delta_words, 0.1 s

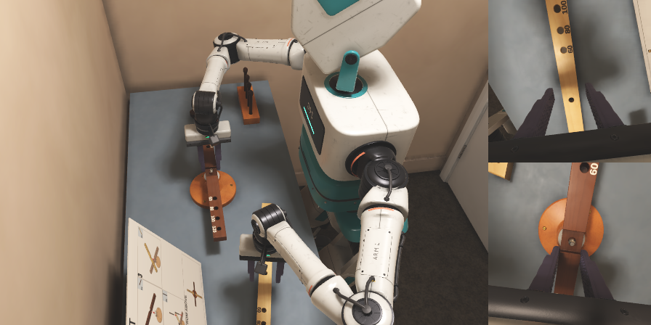R -109 1050 918, -1 100 0, -99 -1 -15, 36. L 51 1073 552, 0 100 0, -100 0 6, 56. Base. Camera 1143, 0 75 66, 100 0 0

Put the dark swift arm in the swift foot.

R right 0 open 20 L right 0 B500500500
